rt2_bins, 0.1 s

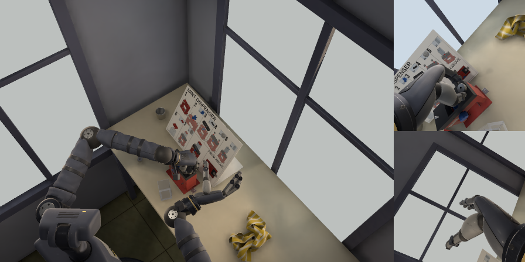R 545 -202 553, 89 39 23, 40 -92 0, 96, tips 15 -12 123, 21 106 124, 4 106 125, -13 107 122, -28 104 102. L 601 14 172, 0 1 -100, -90 43 1, 18, tips 15 -30 124, 23 -65 126, 6 -63 125, -10 -42 57, -22 -42 51. Base. Camera 68 -523 1686, 40 36 -84, 67 -74 0

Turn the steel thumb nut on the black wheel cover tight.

0 128 128 128 128 128 128 0 128 128 128 128 128 128 128 128 128 128 128 128 128 128 128 128 128 128 128 129 95 246 128 126 128 128 129 128 128 129 128 128 126 127 128 128 128 128 128 128
